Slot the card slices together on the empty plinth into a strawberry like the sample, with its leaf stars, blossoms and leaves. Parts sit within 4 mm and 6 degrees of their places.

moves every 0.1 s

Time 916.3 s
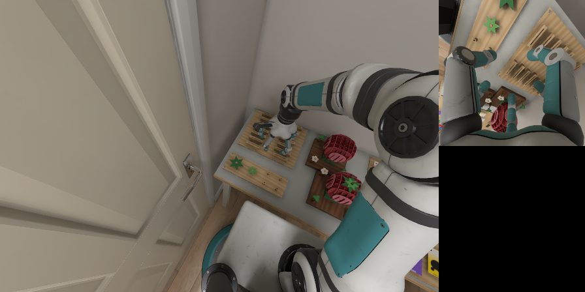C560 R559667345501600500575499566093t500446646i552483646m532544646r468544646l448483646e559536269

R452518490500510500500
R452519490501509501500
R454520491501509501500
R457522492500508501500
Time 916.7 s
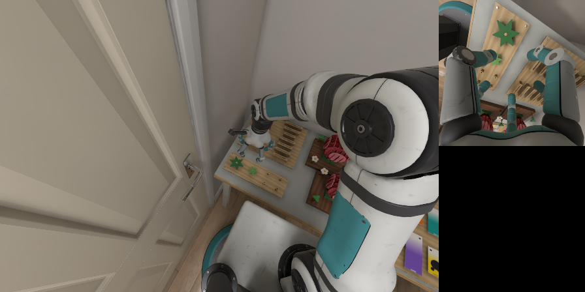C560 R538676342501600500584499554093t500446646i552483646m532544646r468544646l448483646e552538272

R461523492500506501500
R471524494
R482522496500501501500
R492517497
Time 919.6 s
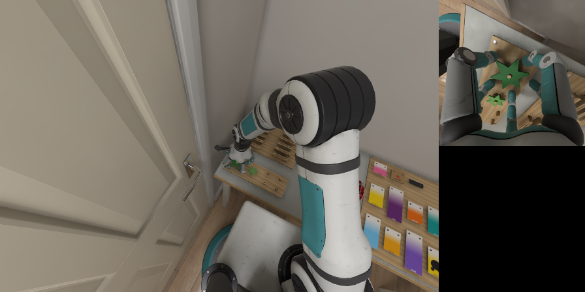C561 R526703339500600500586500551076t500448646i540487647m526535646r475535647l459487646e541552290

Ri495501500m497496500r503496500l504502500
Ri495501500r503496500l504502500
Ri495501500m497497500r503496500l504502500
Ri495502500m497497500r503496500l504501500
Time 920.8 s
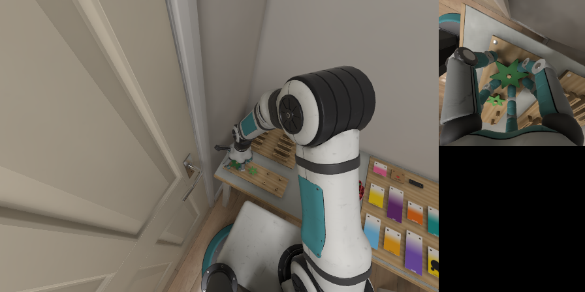C561 R526703339500600500586500551056t500448646i527492647m517524646r484521647l471491647e541552290

Rm498496500r503496500
Rm498496500r503496500
Rm497496500r503496500
Rr503496500
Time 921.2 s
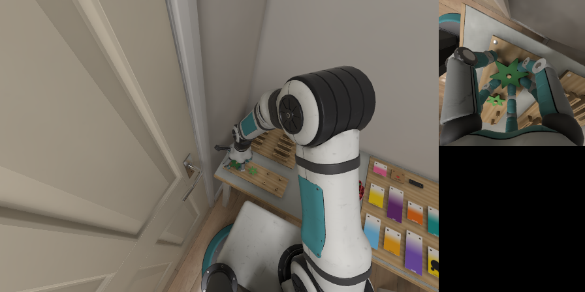C561 R526703339500600500586500551050t500447646i527492647m515519646r487518647l470491647e541552290

Rm497496500r500500499
Rm497496500r500500499
Rm497496500
Rt500500501m497496500
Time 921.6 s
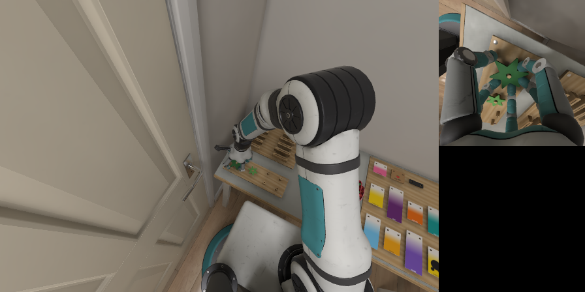C561 R526703339500600500586500551048t500447646i527491647m512516647r487518647l470490647e541552290

Rt500502501i496501499m498498499r502498499l504501499
Rt500504500i493502497m497496497r504495497l507502498
Rm497497497
Rt500504499l505501498
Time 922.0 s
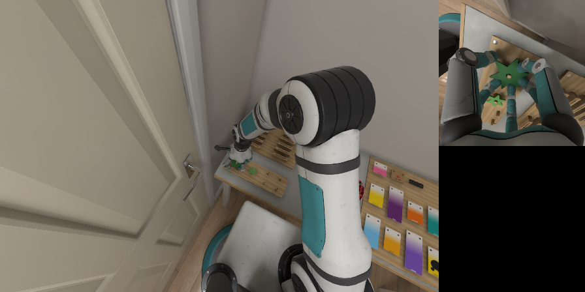C561 R526703339500600500586500551045t500448647i526492646m512515646r487517646l472491646e541552290

R501497499r504497498
R502486499i495501498
R504475499
R516467499
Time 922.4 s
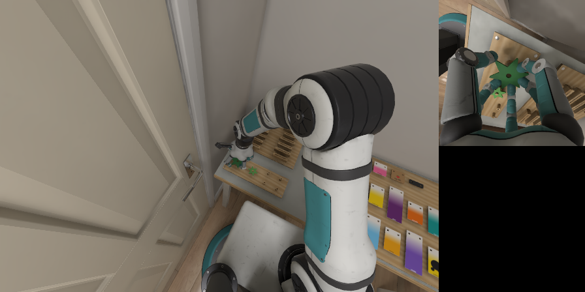C561 R528696339500600500586500551045t500448647i526492646m512515646r487517646l472491646e543549286

R529464500
R538467501
R543470502
R546473502
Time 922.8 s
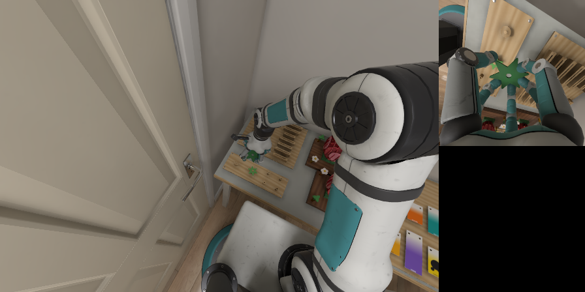C560 R543683340500600500586500551045t500448647i526492646m512515646r487517646l472491646e552541277

R547475502
R548477502
R548478502
R549479502500501499500
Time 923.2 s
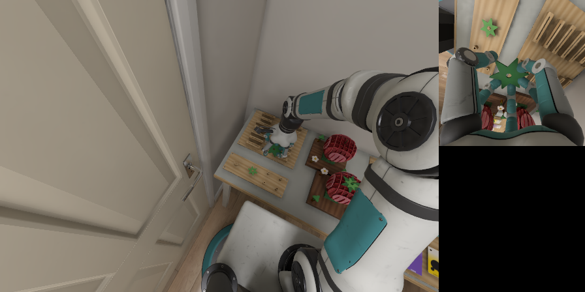C560 R564673341500600500586500551045t500448647i526492646m512515646r487517646l472491646e561537271

R550481502
R550482502
R550482502
R550483502
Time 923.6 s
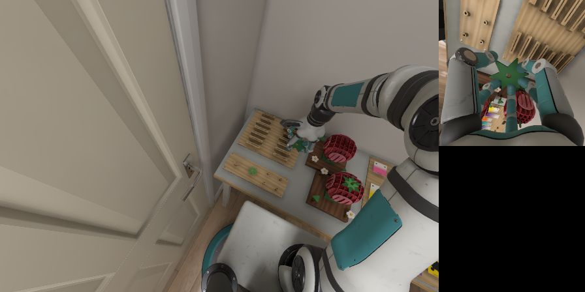C560 R586665343500600500587500550045t500448647i526492646m512515646r487517646l472491646e568536268

R550484502r505498498l504500498
R551485502
R551486502
R552487502
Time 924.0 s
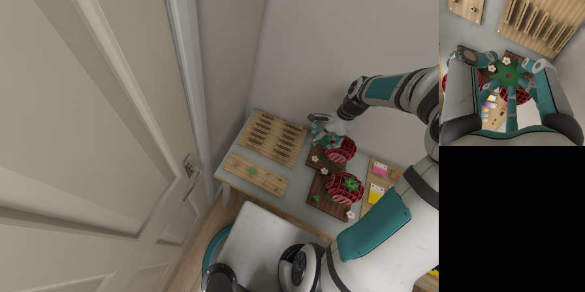C560 R611658344500600500587500550045t500448647i526492646m512515646r487517646l472491646e575537268

R552489502
R550491502
R547494502
R540500501
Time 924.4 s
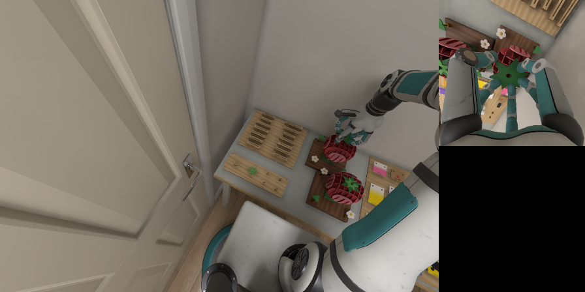C560 R633655345500600500587500550045t500448647i526492646m512515646r487517646l472491646e583541271

R530506501
R516508500
R505508499
R500505499501501500500l504499499
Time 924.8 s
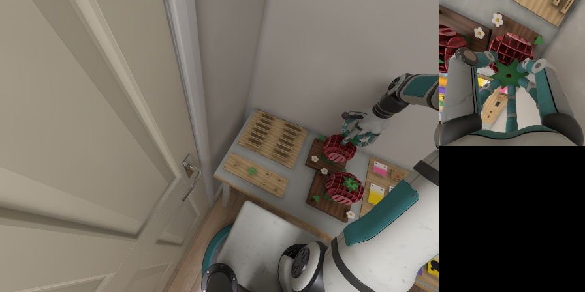C561 R639659346500600500587500550045t500448647i526492646m512515646r487517646l472491646e588544273

hold
hold
hold
R499504499499500500500
R499508499499500501500
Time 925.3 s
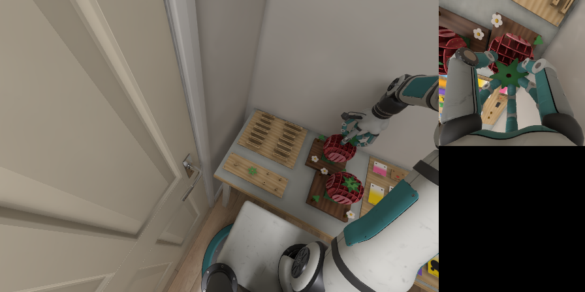C560 R639660346500600500587500549045t500448647i526492646m512515646r487517646l472491646e589545274

R499508499
R500506499
R500506498
R500506499
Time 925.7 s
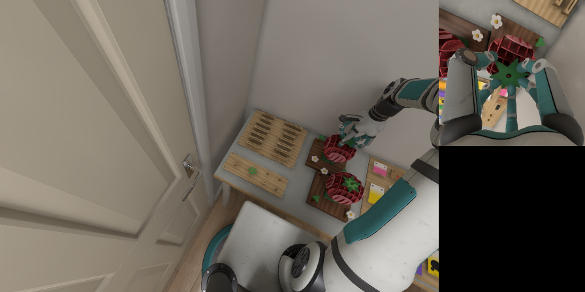C561 R638664346499600499587501549045t500448647i526492646m512515646r487517646l472491646e590546275

R501505500r503498499
R501504501
R501504501
R501504500
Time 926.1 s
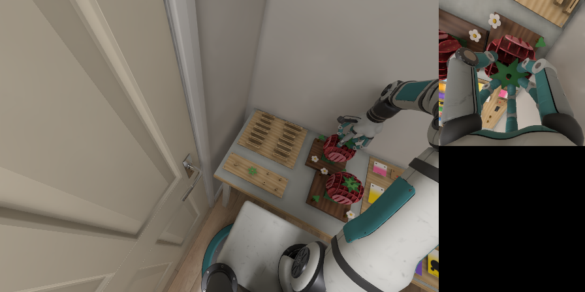C561 R639666347499600500587501549046t500448647i526492646m512515646r487517646l472491646e590548277

R501503499
R500502499
hold
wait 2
R500499499t500502499i498500499m498499499r502499499l502500499
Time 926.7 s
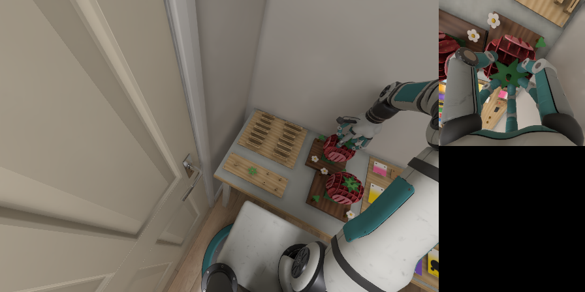C560 R639667347499600500587501549046t500448647i526492646m512515646r487517646l472491646e591548277

R500498499t500501500i499500500m500499500r501500500l501500500
Rt500499500i501500500m500501500r500501500l499500500
R500497498m501501500r499501500
R500497498t500499500i501500500r499501500l499499500
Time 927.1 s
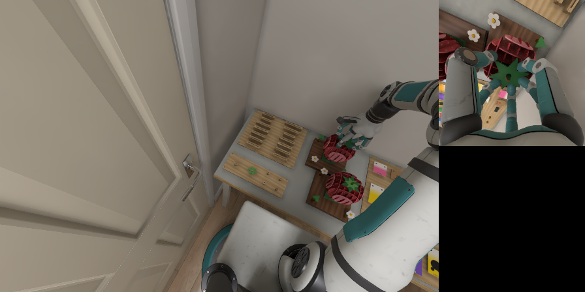C561 R639667347499600500587501549048t500447647i527492647m512516646r486518647l471491646e591548277

R500495499t500498500i501499500m501501500r499501500l498499500
R500486499t500495500i506498500m503504500r497505500l495498500
R497477498t500492500i512496500m507510500r493510500l488496500
R482478495t500490500i517494500m511515500r490515500l482494500
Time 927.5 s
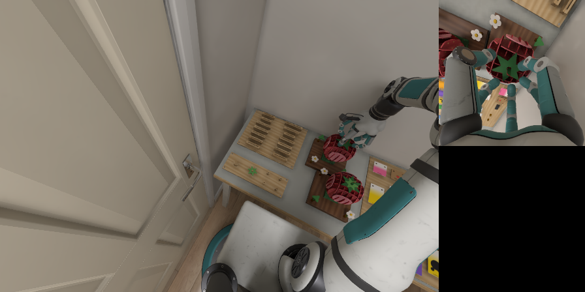C561 R638661346499600500587501549057t500443647i531490647m515520646r483522646l467489646e589546275

R466485492t500489500i520493500m513519500r488518500l481494500
R456493491t500493500i516495500m512517500r489517500
R452500489t500497500m510515500r491513500
R451505489500499500500t500501500
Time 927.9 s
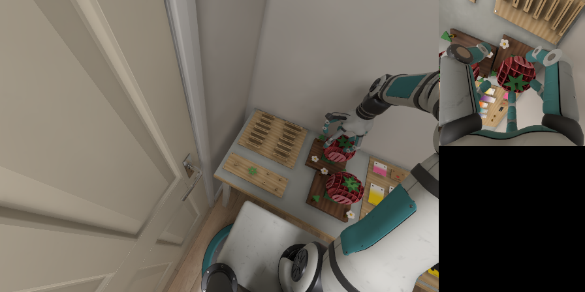C560 R621658343500600500587501549094t500433647i551484647m529539646r471540647l449484646e579539269

R451507489t500502500
R452509489t500503500
R452510489t500503500
R452511489t500503500
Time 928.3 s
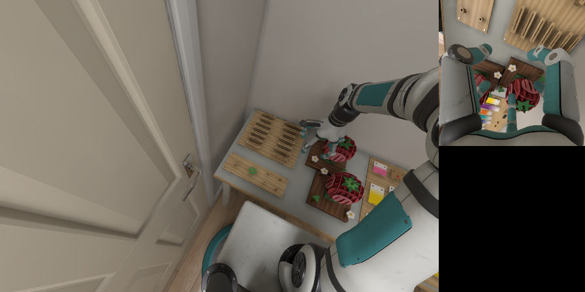C560 R599662339500600500587500550099t500436647i552483647m532544646r468544647l448483646e571535265

R453511489t500503500
R453512489t500503500
R453513490500499500500t500503500
R454514490t500503500
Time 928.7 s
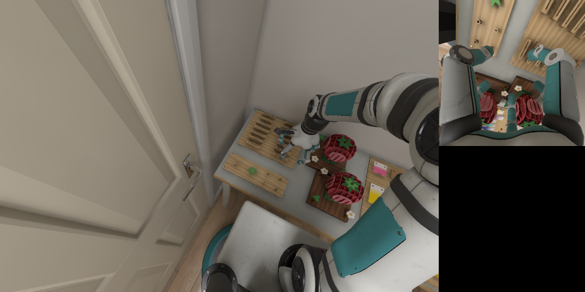C560 R577668335501600499586500551097t500439647i552483647m532544646r468544647l448483646e564534263

R454515489t500503500
R455517489t500503500
R456519489t500503500
R458520490t500503500
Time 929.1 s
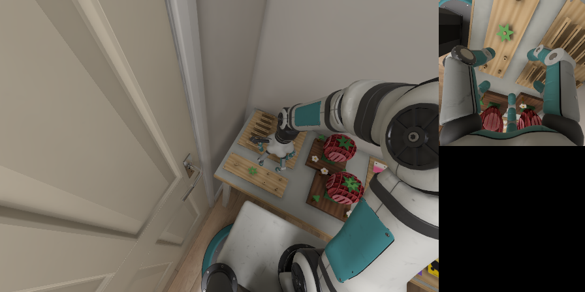C560 R557676331501600499586500551095t500442647i552483647m532544646r468544647l448483646e558535266

R463521491
R474522494t500502500
R485521496
R493516497
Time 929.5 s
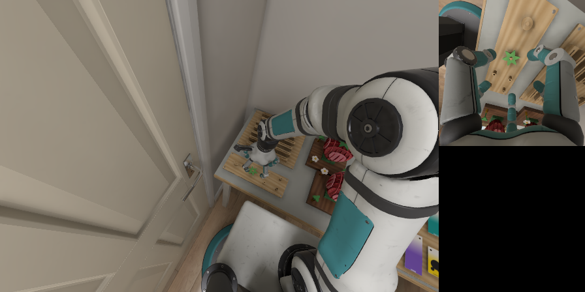C560 R545686328501600499586500551093t500445647i552483647m532544646r468544647l448483646e553538273

R498510498
R501504499
R501500499
hold
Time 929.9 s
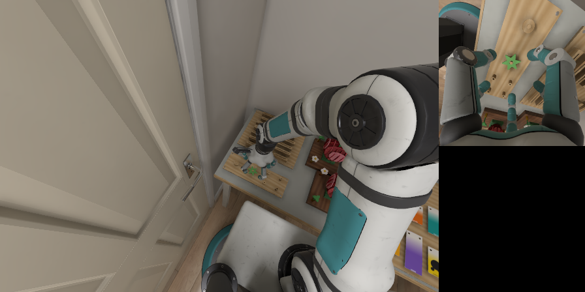C560 R544689328500600499586500551093t500445647i552483647m532544646r468544647l448483646e552539275

hold
R500511500501500500500t500502500i498500500m499499500r501498500l502500500
R501522500t500505500i495501500m497496500r503496500l505501500
R501526500t500508500i492503500m495493500r505493500l508502500
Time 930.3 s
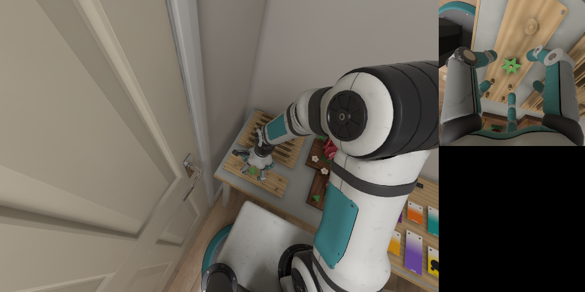C560 R544695328500600500586500551088t500448647i550484647m531542646r470542647l450484646e552542279

R500524501t500511500i490503500m494491500r506491500l510503500
R500519500t500508500m496494500r504494500l507503500
R501513499t500504499i494502499m497495499r503495499l505502499
R501506498t500501500i499500500m500499500r501499500l500501500
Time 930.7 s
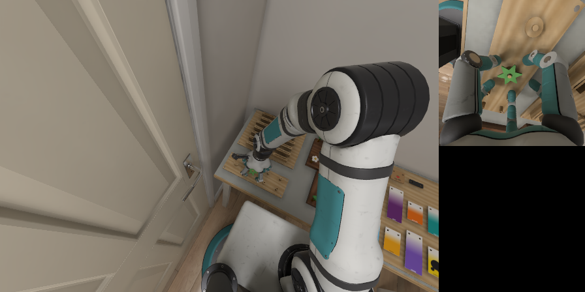C561 R544703329500600500586500551071t500457647i542486647m526536646r474535647l458486646e551547286

Rt500503500i497501500m498498500r502497500l502501500
Rt500501500i498501500m499499500r501499500l501500500
R500499499t500504499i494502499m496496499r504495499l506501499
Rt500502500i498501500m499499500r501499500l502500500
